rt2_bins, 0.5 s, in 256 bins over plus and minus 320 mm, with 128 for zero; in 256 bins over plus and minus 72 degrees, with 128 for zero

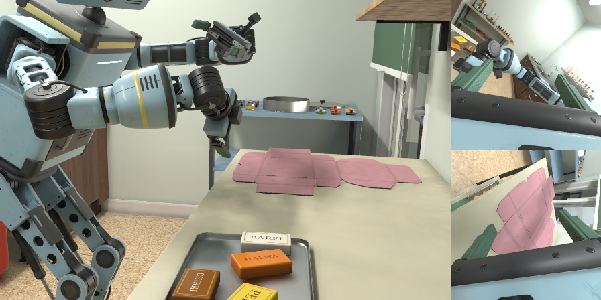R 583 -235 962, 10 82 -56, 10 55 83, 110. L 519 -151 1184, -19 -98 5, -83 19 52, 110. Base. Camera 799 -1396 1168, -19 96 -21, 98 20 2

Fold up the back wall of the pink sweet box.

0 128 128 128 128 128 128 0 174 137 119 137 217 175 0 128 128 128
